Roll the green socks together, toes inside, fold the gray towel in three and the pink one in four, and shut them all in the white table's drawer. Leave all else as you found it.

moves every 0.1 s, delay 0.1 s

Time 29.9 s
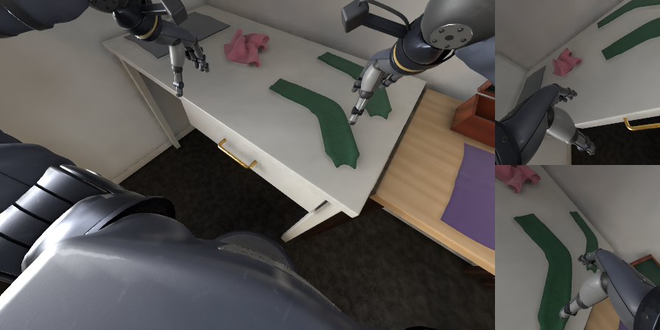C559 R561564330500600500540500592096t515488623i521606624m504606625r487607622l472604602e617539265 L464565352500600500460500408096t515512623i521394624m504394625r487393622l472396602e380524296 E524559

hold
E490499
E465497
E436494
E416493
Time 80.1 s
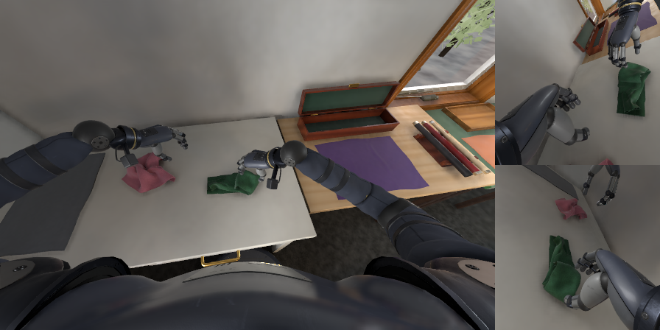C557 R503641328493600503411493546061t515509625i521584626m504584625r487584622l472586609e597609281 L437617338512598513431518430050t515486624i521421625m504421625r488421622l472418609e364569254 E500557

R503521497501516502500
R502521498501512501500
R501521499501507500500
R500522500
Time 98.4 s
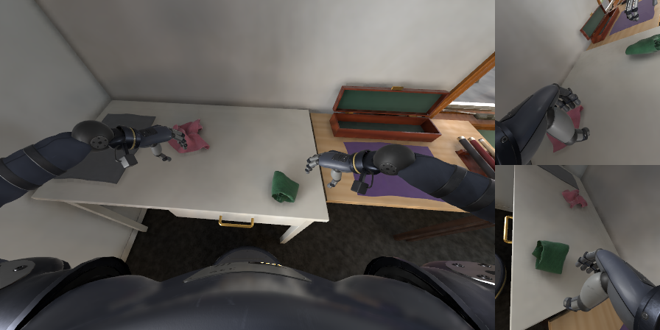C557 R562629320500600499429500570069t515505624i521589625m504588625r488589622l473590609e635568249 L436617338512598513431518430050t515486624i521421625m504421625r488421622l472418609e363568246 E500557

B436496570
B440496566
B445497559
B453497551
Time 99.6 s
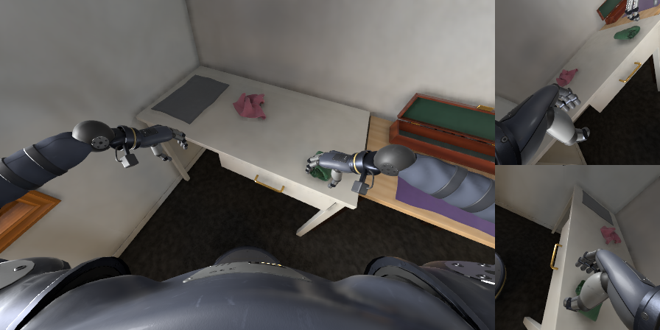C557 R562629320500600500429500570069t515505624i521589625m504588625r488589622l473590609e635567252 L436616339512598513431518430050t515486624i521421625m504421625r488421622l472418609e363569255 E500557

B542501537
R499500502 L499501501 B549502544
B555502547
B560503549
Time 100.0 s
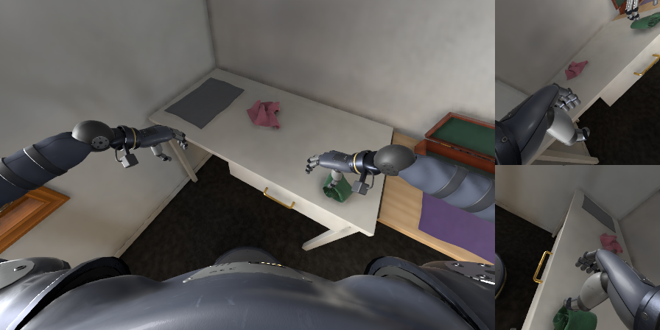C557 R562629320500600500429500570069t515505624i521589625m504588625r488589622l473590609e635568254 L436617338512598513431518430050t515486624i521421625m504421625r488421622l472418609e363569255 E500557

B565503553
B568504555
B570504556
B571504556
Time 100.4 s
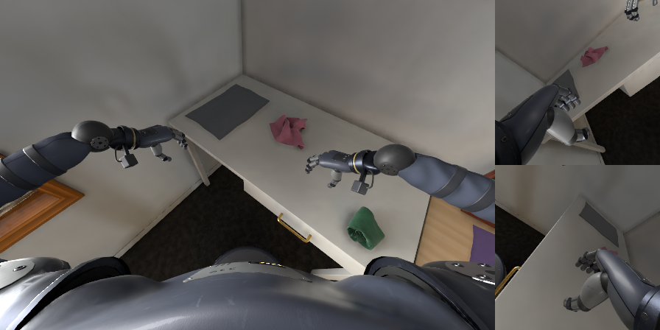C557 R562629320500600500429500570069t515505624i521589625m504588625r488589622l473590609e636568249 L436617338512598513431518430050t515486624i521421625m504421625r488421622l472418609e364569254 E500557

R499500500 B570504555
B568504554
B565504551
B561503546
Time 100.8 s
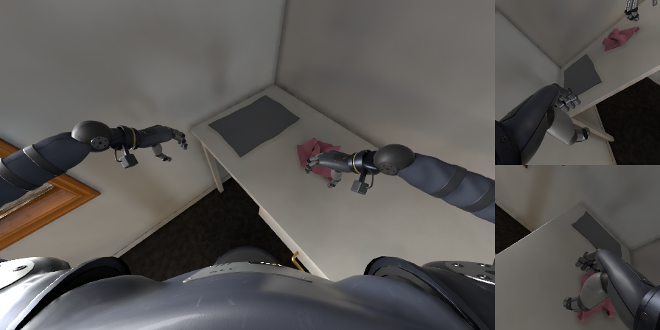C557 R562629320500600499429500570069t515505624i521589625m504588625r488589622l473590609e635568255 L436617338512598513431518430050t515486624i521421625m504421625r488421622l472418609e363569254 E500557

B556503542
B550502538
B543502533
R500499498 B535502526
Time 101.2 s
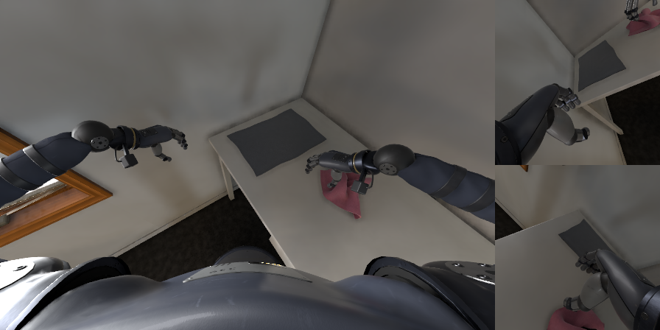C557 R562629320500600499429500570069t515505624i521589625m504588625r488589622l473590609e635568252 L436617338512598513431518430050t515486624i521421625m504421625r488421622l472418609e363569253 E500557

B526501520
B517501511
R502499497 L501499498 B509501505
hold
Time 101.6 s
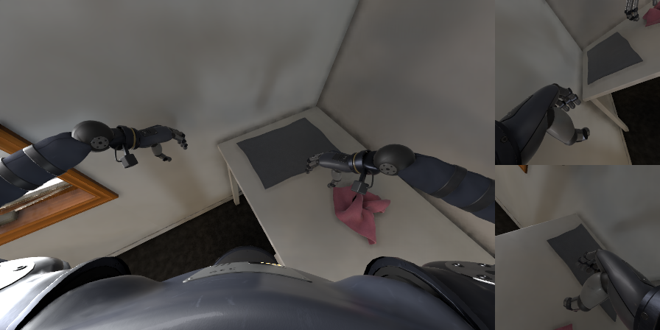C557 R562629320500600499429501570069t515505624i521589625m504588625r488589622l473590609e636568248 L436617338512598513431518430050t515486624i521421625m504421625r488421622l472418609e364569253 E500557

hold
L500499499
R499500500
hold
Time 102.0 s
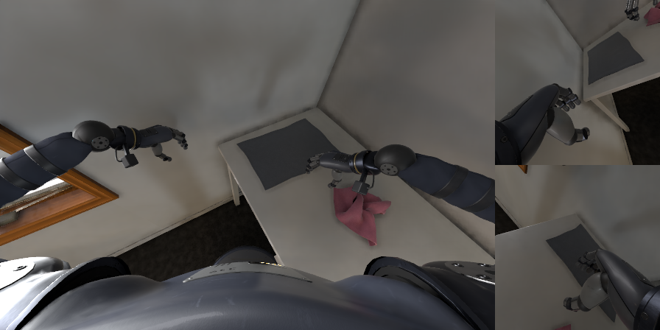C557 R562629320500600500429500570069t515505624i521589625m504588625r488589622l473590609e636567249 L437617338512598513431518430050t515486624i521421625m504421625r488421622l472418609e364569254 E500557

hold
hold
R488505504500503500500t500501500i500498500m500498500r500499500l500499500 L519509514499503501500t500501500i500499500m500498500r500498500l500499500 B500500500
R475510509501506500500t500505500i500495500m500495500r500495500l500495500 L538518529499506502500t500503500i500497500m500497500r500497500l500497500
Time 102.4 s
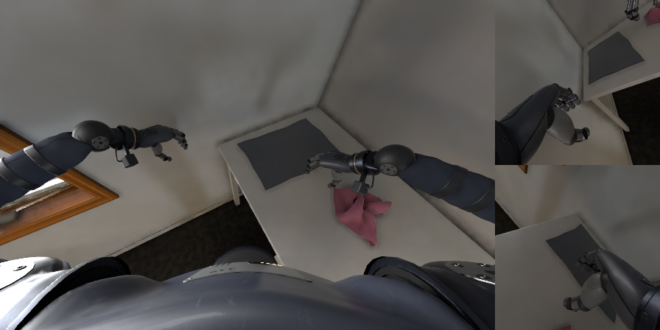C557 R562629320500600500429500571069t515505624i521589625m504588625r488589622l473590609e635570250 L437617339512598513431517430050t515486624i521421625m504421625r488420622l472418609e366573258 E500557

R470513512501507500500 L547522537498507503500
R471513512501508501500t500504500i500496500m500496500r500496500l500497500 L546522537498507503500
R471512510501508501500m500499500 L546521534499508503500
R470511508501507500500t500508500i500496500m500498500 L545520533499508503500
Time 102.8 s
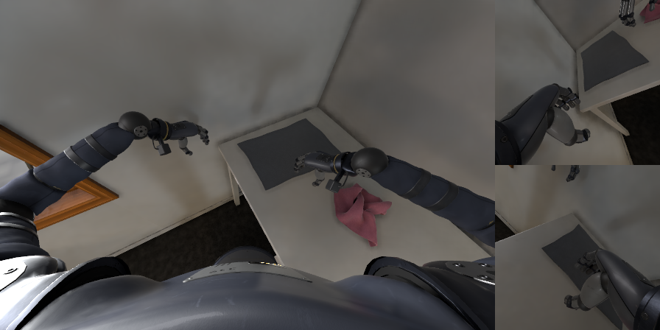C557 R549635324499600501438499578059t515510624i521583625m504583625r488584622l473585609e627587257 L456627353509599508423512437056t515489624i521418625m504418625r488418622l472415609e382589278 E500557

R470511509501507500500t500502500i500499500m500499500 L545520534499507502500
R470512511501507500500t500508500i500495500m500497500 L546521535499507502500
R470512511501507500500t500497500i500501500m500501500 L546522535499507503500
R471512510501508501500t500497500m500501500 L545521535499507503500
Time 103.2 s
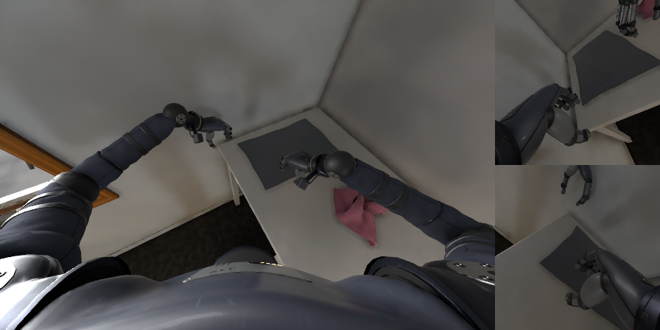C557 R536640329499600502446498584050t515516625i521580625m504581625r488583622l473585609e615602264 L476636368506600505416508447056t515489624i521418625m504418625r488418622l472415609e404594296 E500557

R471512509501508501500m500501500 L545521534499507502500
R472511509501507500500 L542519532499506502500
R482507506 L526512520500504501500
L509505507
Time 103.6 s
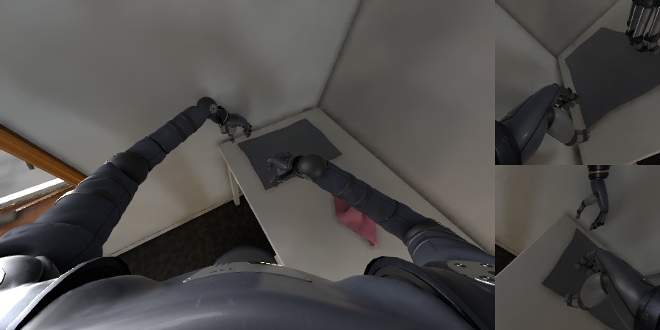C557 R524644333499600503456497590056t515512625i521582625m504582625r488583622l473585609e603611269 L494644382503600501411503455056t515489624i521418625m504418625r488418622l472415609e428592307 E500557

R499499499500500500500 L499501501
R499499498
hold
hold
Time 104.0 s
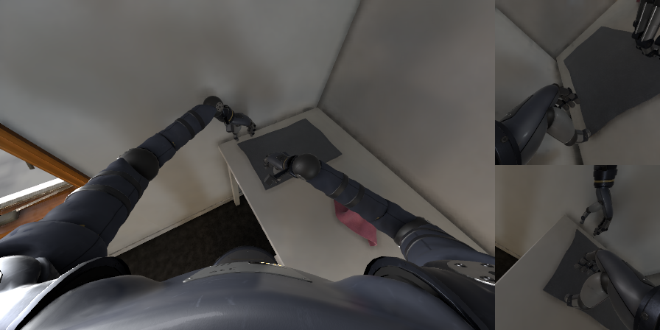C557 R524645334499600503456497590056t515511625i521582625m504582625r488583622l473585609e604611269 L495645383503600502411504456056t515489624i521418625m504418625r488418622l472415609e428592308 E500557

L500500500
R501499500
hold
R500500501
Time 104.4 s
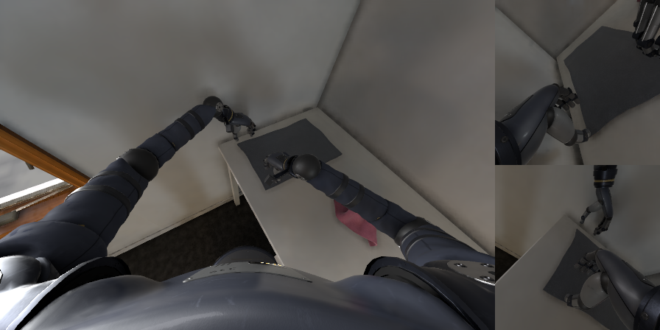C557 R524645333499600503456497590056t515511625i521582625m504582625r488583622l473585609e604611269 L495645383503600502411504455056t515489624i521418625m504418625r488418622l472415609e428592307 E500557

hold
hold
hold
R500507500 L501508500
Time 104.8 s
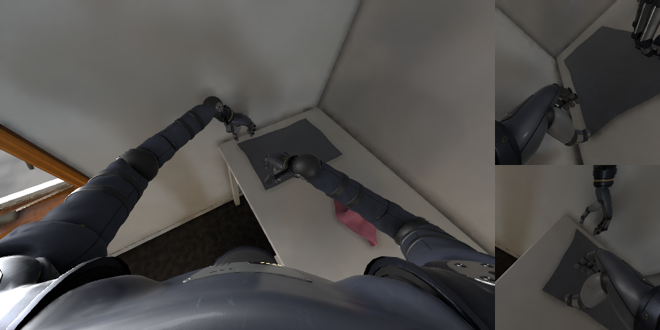C557 R524645334499600503456497590056t515511625i521582625m504582625r488583622l473585609e604611269 L495645383503600502411504455056t515489624i521418625m504418625r488418622l472415609e428592307 E500557

R500515501 L502516501500501500500
R500520501 L503519501
R500519502 L503518502500501500500
R499519501500499500500 L502518501500501500500
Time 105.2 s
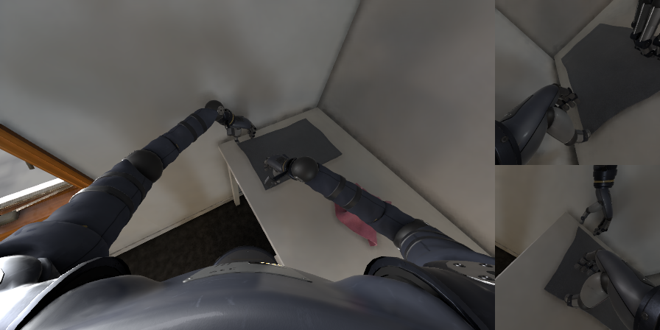C557 R524650334499600503456497590056t515511625i521582625m504582625r488583622l473585609e603612267 L496650383503600502410504456056t515489624i521418625m504418625r488418622l472415609e431594307 E500557

R499517501 L502517501
R500511501 L501511501501501500500
L501504500
Lt500499500
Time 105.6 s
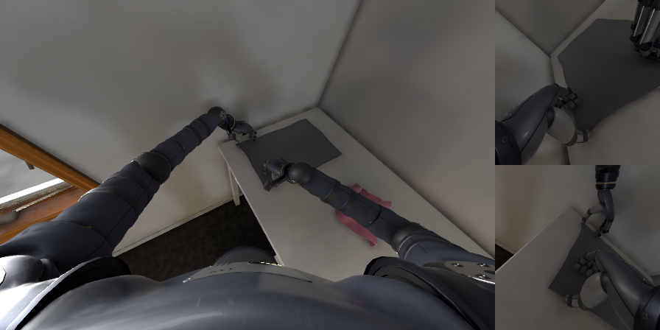C557 R524657335499600503455497589056t515511624i521582625m504582625r488583622l473585609e602614266 L497657384503600502410504458057t515490624i521418625m504418625r488418622l472415609e435595307 E500557

hold
Rt500505500i500496500m500496500r500496500l500495500 Lt500494500i500504500m500504500r500504500l500505500
Ri500495500m500495500r500495500l500494500 L500501501i500505500m500505500r500505500
R500502501i500495500m500495500r500495500l500494500 L501501501i500505500r500505500l500505500
